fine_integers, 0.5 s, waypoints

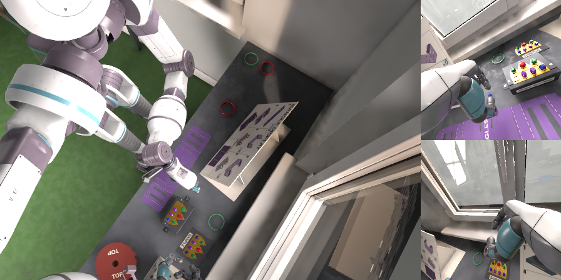R 462 -497 306, 19 68 -71, 97 -26 0, 12, tips 24 35 133, 26 81 135, 9 54 93. L 348 -231 49, -1 -5 -100, -99 16 1, 11, tips 24 -36 133, 26 -81 136, 9 -54 93. Camera 513 -391 1420, -9 26 -96, 96 29 -1
46152,-49680,30631,-20151,-15446,-8373,1170,2434,3545,13292,2585,8071,13517,880,5440,9289,34829,-23083,4895,20101,-23614,406,1118,2421,-3612,13339,2573,-8108,13571,891,-5431,9294

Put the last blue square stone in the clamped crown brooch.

46136,-49695,30587,-20149,-15439,-8368,1161,2447,3564,13291,2586,8089,13560,880,5444,9303,34808,-21622,3461,23389,-21009,-129,1108,2427,-3589,13342,2570,-8113,13566,892,-5433,9306
